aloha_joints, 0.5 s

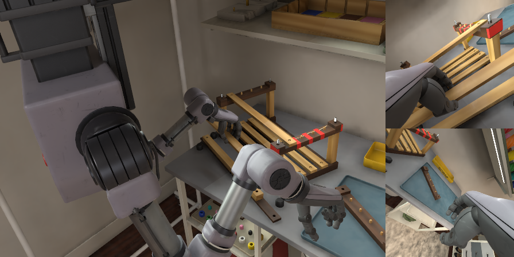R joints 6 8 138 -4 -104 -18, 421 -341 273, 7 -37 -93, 98 18 0, 42, tips 15 18 124, 23 75 126, 5 75 126, -11 40 66, -27 38 59. L joints 6 -3 113 1 -80 0, 505 244 146, 4 -6 -100, -100 1 -4, 24, tips 15 -26 124, 22 -66 126, 5 -66 125, -12 -66 122, -31 -60 110. Torso joints 689. Base. Camera -13 -759 924, 29 79 -54, 91 -41 -11
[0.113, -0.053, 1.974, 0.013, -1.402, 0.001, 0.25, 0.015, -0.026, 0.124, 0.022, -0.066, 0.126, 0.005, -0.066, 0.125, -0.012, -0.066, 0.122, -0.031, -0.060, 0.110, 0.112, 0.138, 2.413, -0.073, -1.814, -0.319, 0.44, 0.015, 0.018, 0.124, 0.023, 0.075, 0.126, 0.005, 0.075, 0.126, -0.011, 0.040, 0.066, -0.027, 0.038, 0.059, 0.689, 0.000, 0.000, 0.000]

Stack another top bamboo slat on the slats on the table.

[0.020, -0.043, 1.824, 0.024, -1.155, -0.004, 0.10, 0.018, -0.052, 0.116, 0.021, -0.050, 0.121, 0.005, -0.060, 0.122, -0.013, -0.063, 0.121, -0.031, -0.060, 0.110, 0.112, 0.137, 2.413, -0.074, -1.812, -0.320, 0.44, 0.015, 0.018, 0.124, 0.023, 0.075, 0.126, 0.005, 0.075, 0.126, -0.011, 0.040, 0.066, -0.027, 0.038, 0.060, 0.689, 0.000, 0.000, 0.000]
